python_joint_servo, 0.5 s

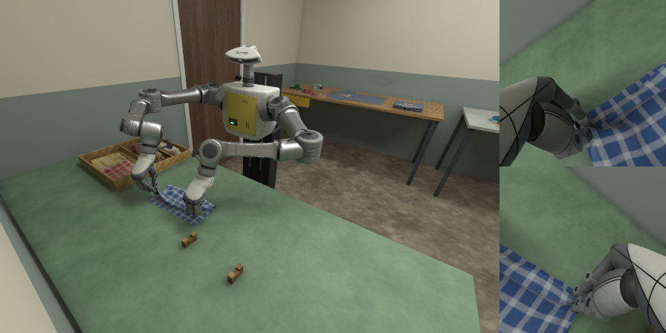R joints 89 31 -78 65 -103 68 -129, 722 16 870, -21 4 -98, 98 8 -21, 0, tips 18 47 135, 27 54 136, 8 54 137, -11 52 132. L joints 66 61 -65 106 63 -74 66, 690 244 860, -20 -6 -98, -98 -5 21, 0, tips 19 -52 131, 27 -61 136, 6 -51 132, -11 -53 131. Torso joints 604. Base. Camera 1113 754 1410, -72 -49 -50, -58 81 3
right.servo_j([1.551, 0.540, -1.364, 1.126, -1.791, 1.179, -2.247])
right.gripper.move(0.000)
right.move_thumb(0.018, 0.047, 0.135)
right.move_index(0.027, 0.054, 0.136)
right.move_middle(0.008, 0.054, 0.137)
right.move_ring(-0.011, 0.052, 0.132)
left.servo_j([1.158, 1.058, -1.127, 1.855, 1.105, -1.297, 1.147])
left.gripper.move(0.000)
left.move_thumb(0.019, -0.052, 0.131)
left.move_index(0.027, -0.061, 0.136)
left.move_middle(0.006, -0.051, 0.132)
left.move_ring(-0.011, -0.053, 0.131)
torso.move(0.604)
base.move(0.000, 0.000, 0.000)

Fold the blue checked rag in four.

right.servo_j([1.523, 0.473, -1.362, 0.972, -1.757, 1.173, -2.355])
right.move_thumb(0.022, 0.079, 0.118)
right.move_index(0.020, 0.035, 0.127)
right.move_middle(0.005, 0.041, 0.130)
left.servo_j([1.174, 1.007, -1.143, 1.760, 1.141, -1.312, 1.101])
left.move_thumb(0.021, -0.073, 0.120)
left.move_index(0.021, -0.041, 0.128)
left.move_middle(0.006, -0.050, 0.131)
